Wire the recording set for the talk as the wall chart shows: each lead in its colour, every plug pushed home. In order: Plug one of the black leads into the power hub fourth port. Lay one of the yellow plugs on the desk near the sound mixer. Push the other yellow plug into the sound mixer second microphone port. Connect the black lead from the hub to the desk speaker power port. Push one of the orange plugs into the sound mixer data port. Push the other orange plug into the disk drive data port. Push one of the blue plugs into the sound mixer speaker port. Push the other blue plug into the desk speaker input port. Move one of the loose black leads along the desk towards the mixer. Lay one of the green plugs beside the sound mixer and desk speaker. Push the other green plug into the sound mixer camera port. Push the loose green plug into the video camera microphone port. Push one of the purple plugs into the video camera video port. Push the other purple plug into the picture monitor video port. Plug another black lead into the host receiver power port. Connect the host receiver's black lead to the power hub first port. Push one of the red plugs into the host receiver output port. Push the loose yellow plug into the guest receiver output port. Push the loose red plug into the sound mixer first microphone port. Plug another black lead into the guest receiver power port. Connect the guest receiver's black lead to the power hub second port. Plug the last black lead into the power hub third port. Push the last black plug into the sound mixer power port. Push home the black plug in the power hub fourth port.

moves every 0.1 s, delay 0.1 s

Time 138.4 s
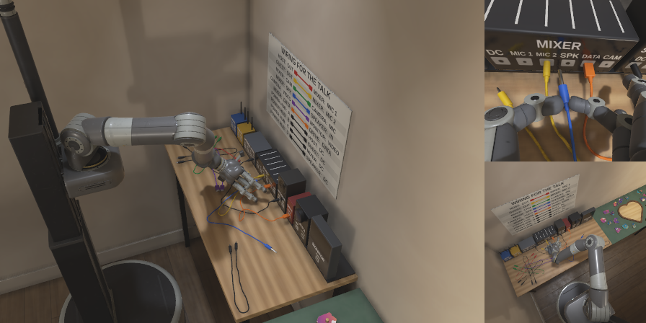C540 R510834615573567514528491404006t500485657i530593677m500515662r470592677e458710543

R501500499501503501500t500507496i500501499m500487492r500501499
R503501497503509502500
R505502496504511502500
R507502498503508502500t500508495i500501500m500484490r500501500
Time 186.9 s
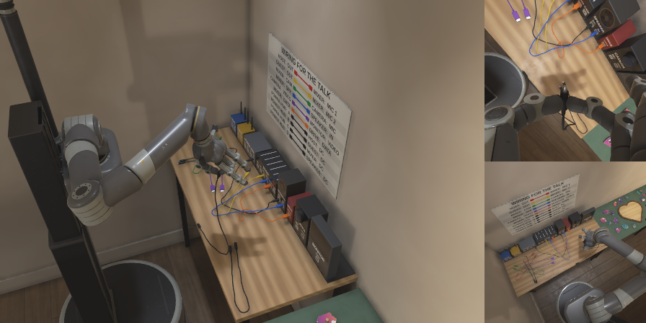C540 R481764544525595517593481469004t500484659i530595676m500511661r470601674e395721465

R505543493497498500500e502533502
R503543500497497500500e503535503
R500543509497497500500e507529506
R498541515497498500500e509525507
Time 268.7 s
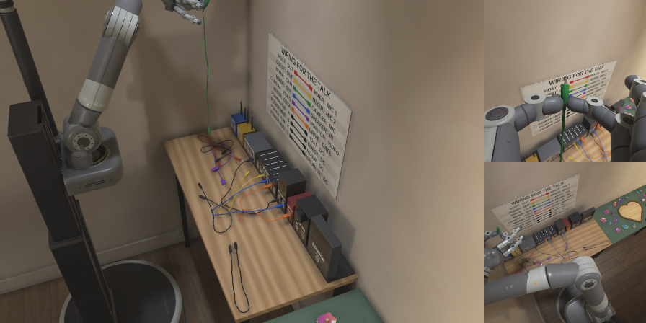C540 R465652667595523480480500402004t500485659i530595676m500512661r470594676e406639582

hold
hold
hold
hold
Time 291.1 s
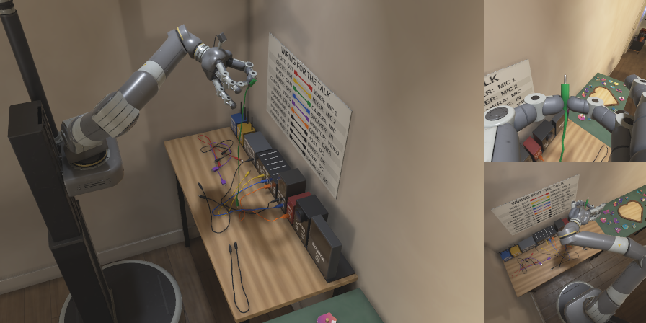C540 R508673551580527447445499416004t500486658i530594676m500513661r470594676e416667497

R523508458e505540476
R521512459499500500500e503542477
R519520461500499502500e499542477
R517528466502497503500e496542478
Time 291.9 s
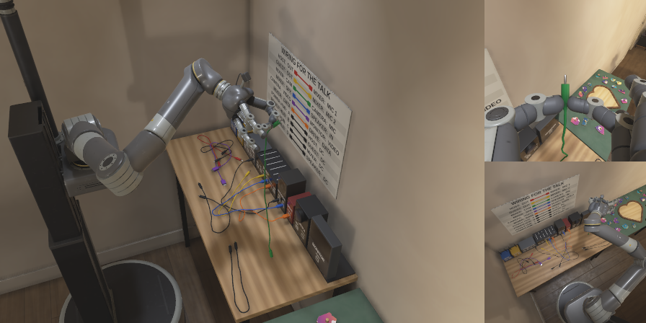C540 R524693521581536453451497413004t500486658i530594676m500513661r470594676e415703478

R495544503504491509500t500508495i500496502m500485491r500496502e489529489
R493540504504492508500i500498501r500498501e491528492
R494532505503494507500t500510494i500501500m500482489r500501500e494521495
R496523503502495505500t500507495i500501499m500486491
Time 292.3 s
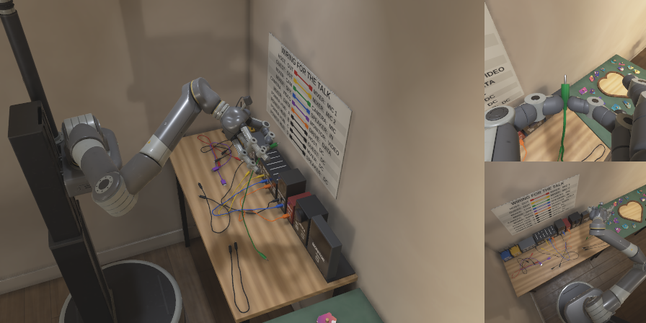C540 R522713522581549467463497407004t500486658i530591678m500513661r470591678e411717472

R498512502501497503500i500501499
Ri500501499r500501499
R499500501
Ri500502500r500501499
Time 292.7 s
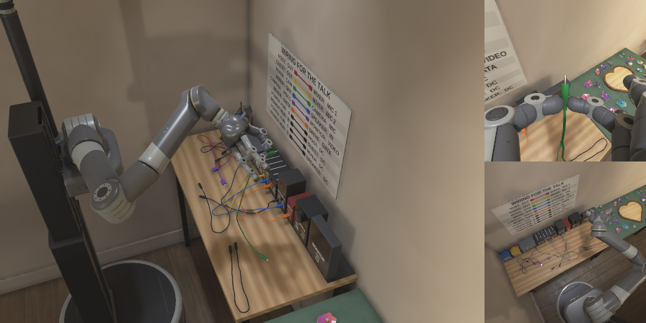C540 R521719523580553471468497405004t500485658i530593677m500513661r470593677e409721471

hold
hold
hold
hold
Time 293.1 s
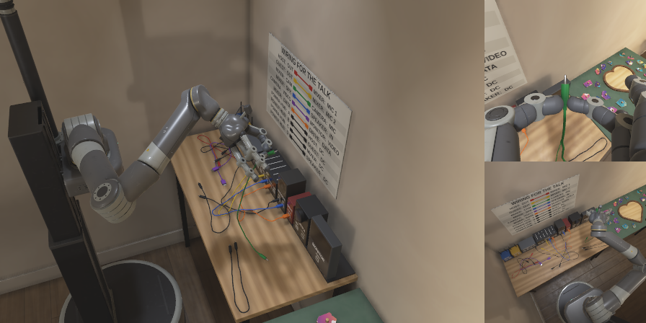C540 R521719523580553471468497405004t500485658i530595676m500513661r470594676e409721471

hold
R500511502
R501523505
R501535507500501501500e503520502
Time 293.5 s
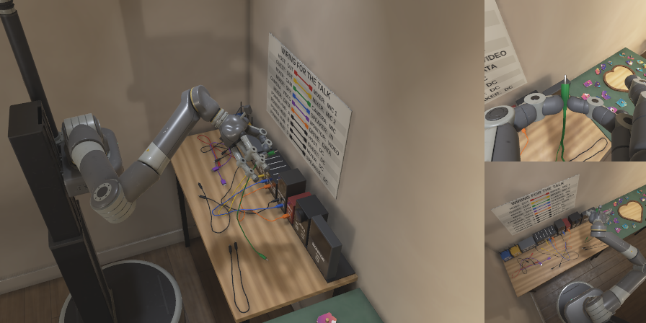C540 R521721523580553471468497405004t500485658i530595677m500513661r470594676e409721471

R501543509499502501500e504527502
R501548510e503528504
R500550511499501500500e502528505
R500550511499500500500e501527505
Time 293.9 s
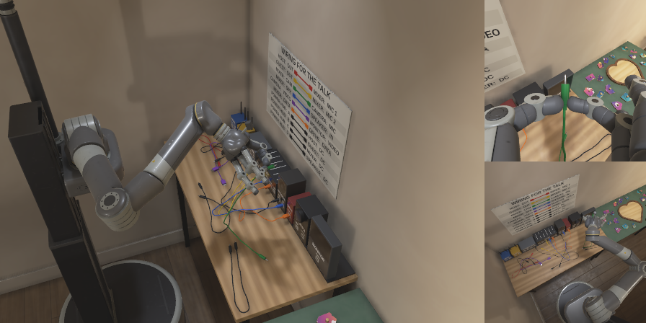C540 R521739527579554469466496406004t500485658i530595677m500513661r470594676e410732472

R501551511499499501500e500528505
R501550510499498502500e497527504
R501550510499496502500e494524503
R501550509500494502500t500508495m500485490r500501500e490522501
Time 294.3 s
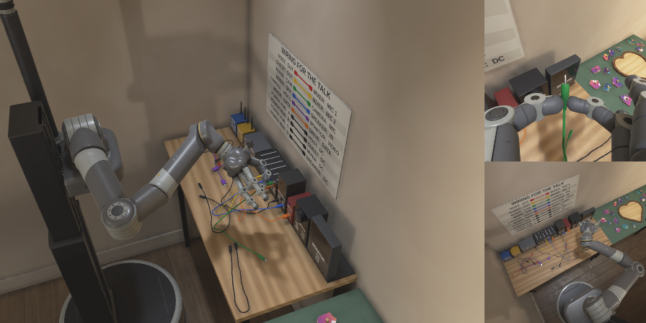C540 R522762531578554469467494406004t500485658i530595677m500513661r470594676e410744475

R501550509500492503500t500510494m500482488e488518499
R501550508500490504500t500512493m500480487e486515498
R502550507500489504500t500513492m500478485e486512497
R502549507499487504500t500515490m500475482e487507496
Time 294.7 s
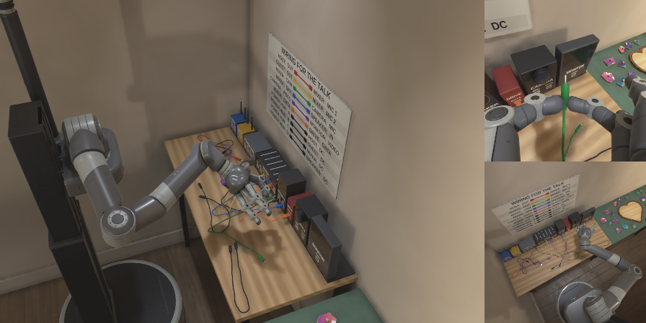C540 R522785536579558478479492403004t500485658i530595677m500512661r470595676e406753475

R503547507499485505500t500516489m500473480e488502495
R503547507499484505500e492499496
R503548506499484505500e495498497
R504549506499485505500e500498499
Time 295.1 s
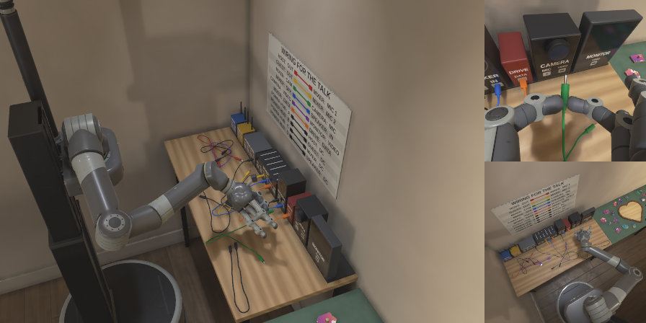C540 R524807540578563493500489401004t500485658i530595677m500512661r470595676e402755474

R506548506499486504500e505500502
R508546506499490503500e508506506
R509541504500494502500e508513510
R506534503
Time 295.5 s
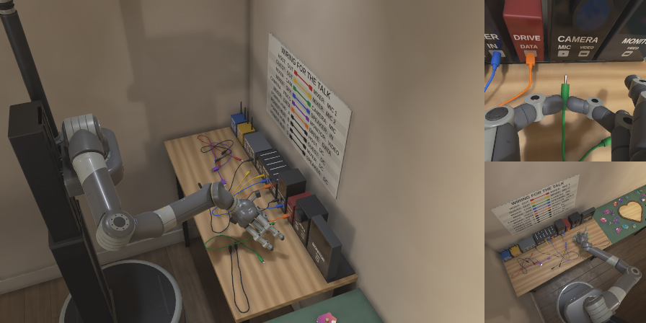C540 R527831544573568507521487403004t500485659i530595677m500512661r470595676e405758476

R503527501
R502518500
R501512500t500513491m500479486e504502503
R501511498t500505497m500492496e503499501
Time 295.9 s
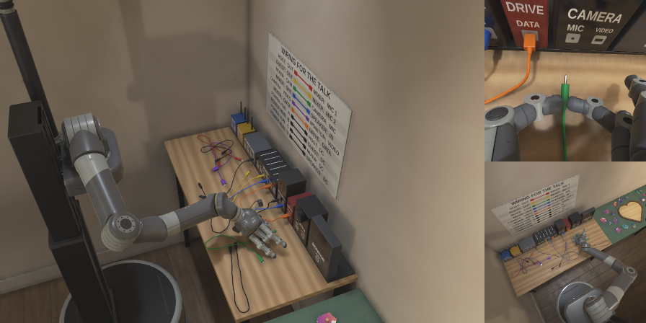C540 R528840544573568508523486404004t500485659i530595677m500512661r470597675e406762479

Rt500499500m500501500e499500499
Rt500498500m500502500
Rt500497500m500503500
hold
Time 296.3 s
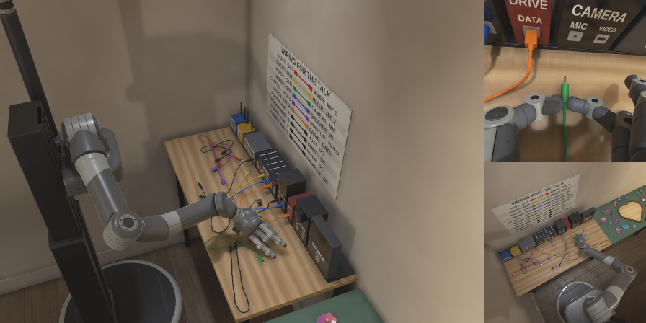C540 R528841545574567506523483404005t500485658i530595677m500513661r470598674e407761479

Rr500496502
Rr500495502
Rr500495503
Rr500494503
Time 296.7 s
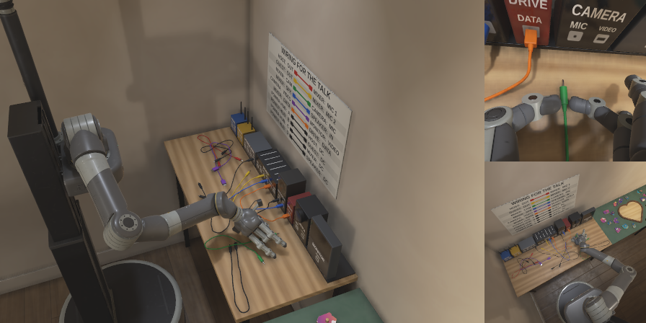C540 R528841545574567505523483404010t500482658i530595677m500515661r470598675e407761479

hold
Rr500493503
R500508499
R499509500t500505499i500530480m500494499r500525484
R499509500r500526483
Rt500505499m500494499r500522485
Rt500499500m500498499
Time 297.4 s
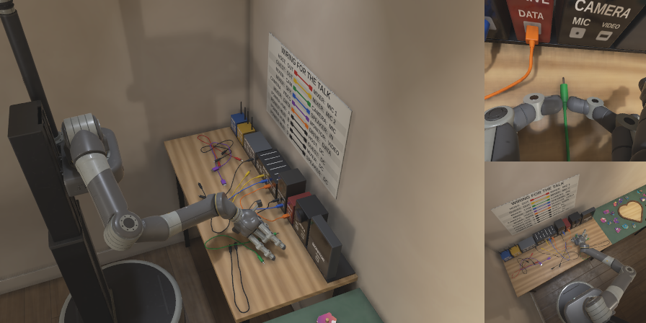C540 R528843545573568507523485404004t500485658i530620661m500512661r470620661e407762480

Rt500505497i500499501m500488493r500499501
Rt500511493i500494505m500479486r500493506
Rt500516490i500492506m500473480
Ri500492506r500492506
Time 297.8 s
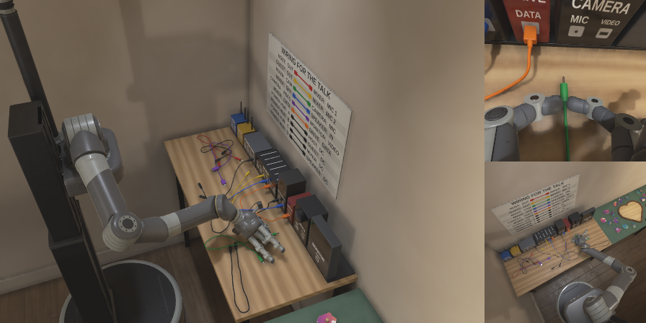C540 R528843545573568508523487403004t500485658i530620661m500512661r470622659e406762479

Rt500517489i500492506m500473480r500492506
Ri500492505
Ri500492505m500473481r500492506
R500500501i500492505
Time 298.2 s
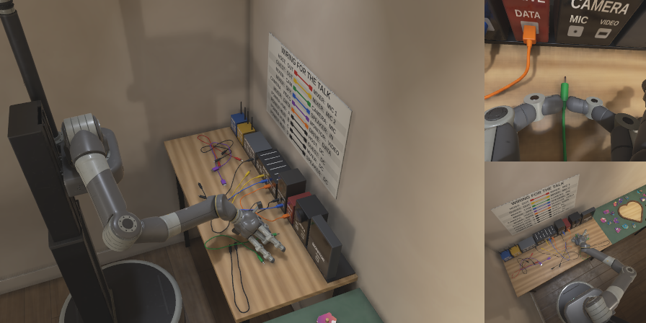C540 R528843545573568508523486404004t500484659i530611667m500511661r470620661e406762479

R499491503i500492505
R498479508i500492504r500492506
R496469516t500516489i500491504m500475483r500492505
R492466527501499500500t500513491i500491504m500480487r500492505e506490499
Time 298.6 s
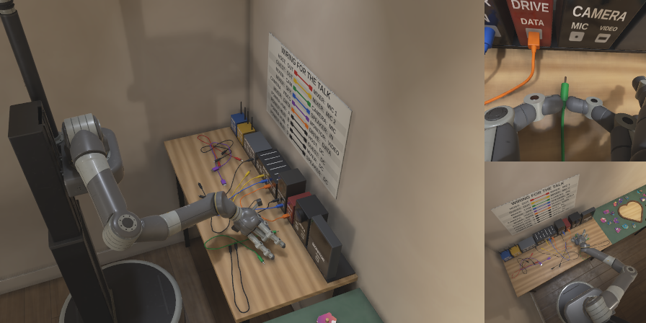C540 R527838546573568508523487403004t500484659i530602673m500511661r470613666e407760478

R489469536501498500500t500512492i500494503m500482488r500492505e508496503
R488475543501498500500t500514491m500479487r500492505e513500508
R488483548501498501500t500516489i500500501m500477484r500492505e518504513
R488492551501497501500t500517488m500475482r500492504e520510518
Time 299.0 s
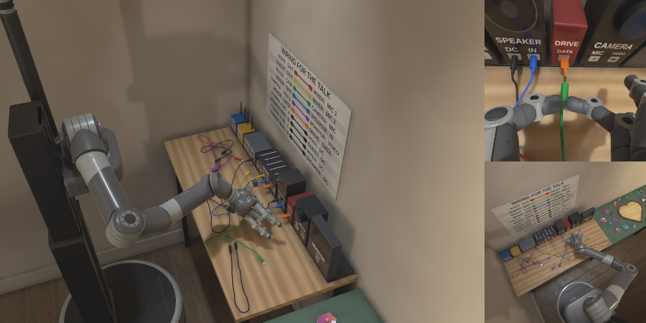C540 R522825561573568511525488404004t500484659i530593676m500511661r470604672e411757479

R489501552501497500500t500517489m500475483e526505522
R492508551501498500500t500513491i500497501m500480487r500495502e530500524
R498516545501498500500t500510493m500485491r500494502e532497527
R502521539501498500500t500509494m500487492r500496502e530496527
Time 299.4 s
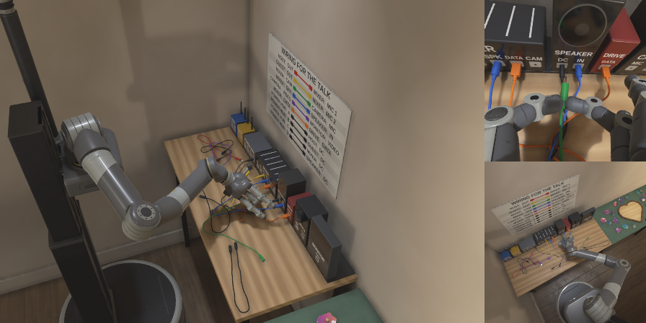C540 R518824584572568514528490405004t500484659i530594677m500511661r470596676e422759489

R506520527500498500500t500510493i500501499m500486491r500499501
R508517516t500512492i500502499m500483489r500501500e515499517
R506509507t500513491m500480487r500501499e509497509
Rt500515490i500502499m500478486r500501499
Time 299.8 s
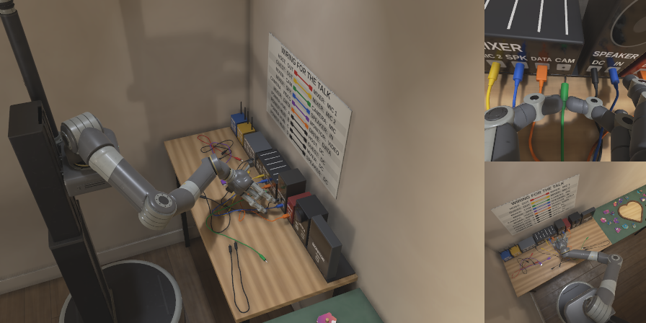C540 R520833597571568516530490405004t500484659i530592677m500511661r470593677e432758499

Ri500501500m500479486
Rt500511493i500498501m500484491r500498501
Rt500509494i500498501m500487493r500498501
R501501500501499500500i500499500r500499500
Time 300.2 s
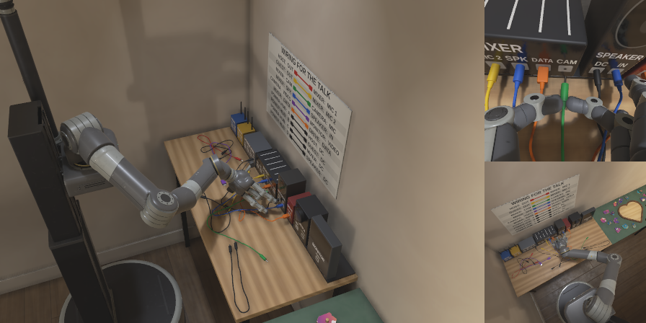C540 R520834597571568516531490405004t500484659i530594677m500511661r470594677e433758500

R505502500504496501500i500501499m500487492r500501499
R509502499506493502500i500502499m500485492r500502499
R509501499504495502500t500510494m500484490
R507500500t500512493m500482489
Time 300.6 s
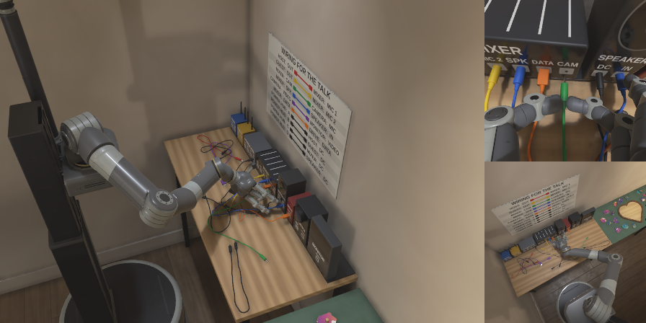C540 R523835598569568523536495407004t500484659i530593677m500511661r470593676e433755498

R505500503
R506499503t500509494m500485491
R505499501
R502500501t500511493m500483489
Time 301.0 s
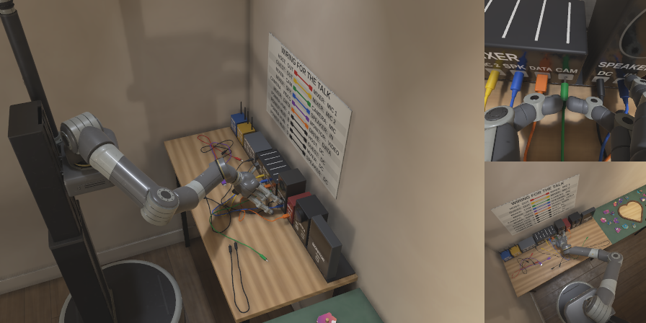C540 R525835598568569525537497407004t500484659i530594676m500511661r470594676e434754499

Rt500513492m500480488
Rt500515491m500478486
Rt500516490m500476484
Rt500518488m500473481
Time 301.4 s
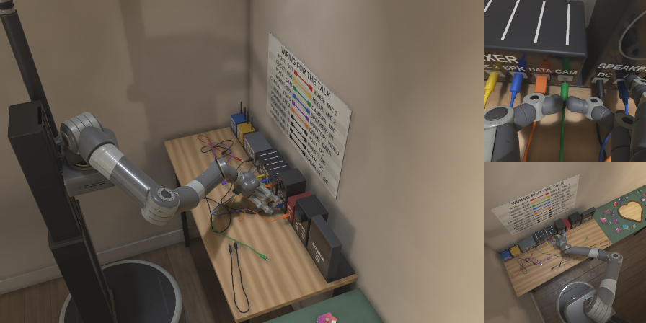C540 R525835598568569525537497407004t500484659i530594676m500511661r470594676e434754499

Rm500472480
hold
hold
hold
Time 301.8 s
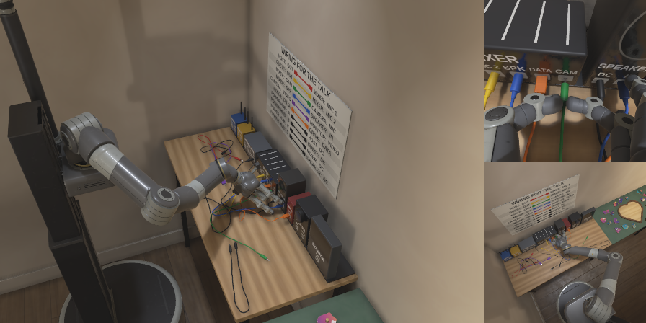C540 R525835598568569525537497407004t500484659i530595676m500511661r470594676e434754499

R504500500503502501500
R505499501505505501500
R506499501503505501500
R506499500
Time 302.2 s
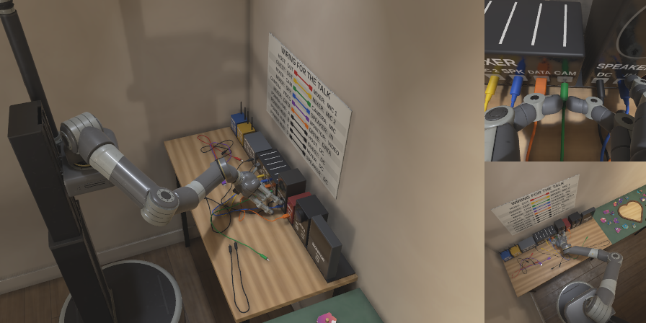C540 R526834599568568525534501406004t500484659i530594676m500511661r470595676e434755499

R506499499e500503502
R507500499e500504502
R507501500e501502502
R507501501e502501503
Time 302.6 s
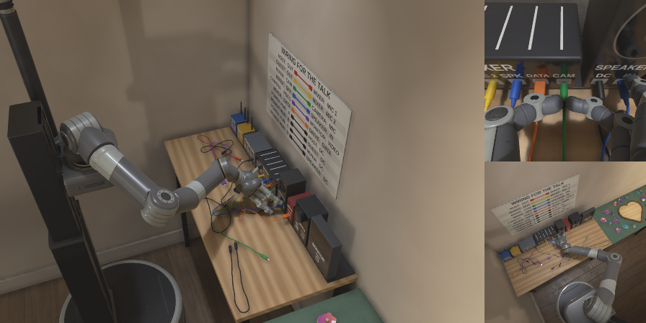C540 R527834599568569524532502405004t500484659i530594676m500511661r470595676e434756500

Re503500504
R507500502
R507499501
R508499500
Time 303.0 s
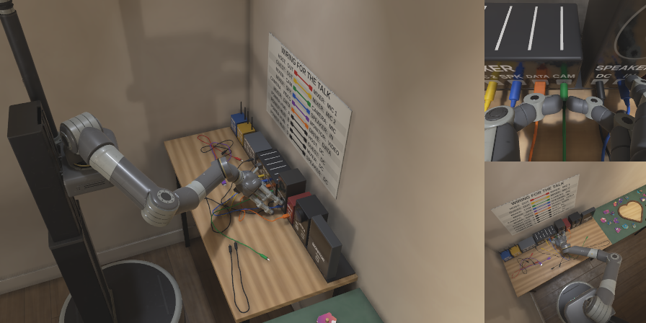C540 R527834599568569524531502405004t500484659i530595676m500511661r470595676e434757500

R510500500500501499500
R511500500500502499500
R511500501500502500500
R510500502500502500500
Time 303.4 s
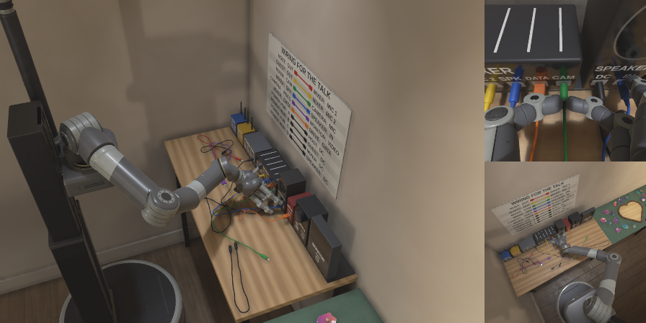C540 R528834599569569523529502404004t500484659i530595676m500511661r470595676e434758501

R507500501
R504500500
hold
R504500500
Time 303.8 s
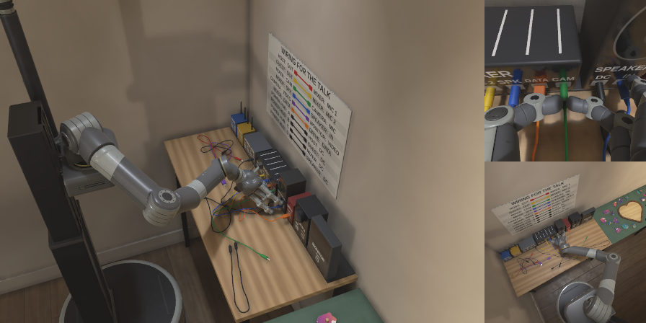C540 R528834599569569521527502404004t500485659i530595676m500511662r470595676e435758502

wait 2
R502500500
R500500500i500501500r500501500
Rt500512492i500508496m500480486r500508497
Rt500501497i500510495m500497494r500520489
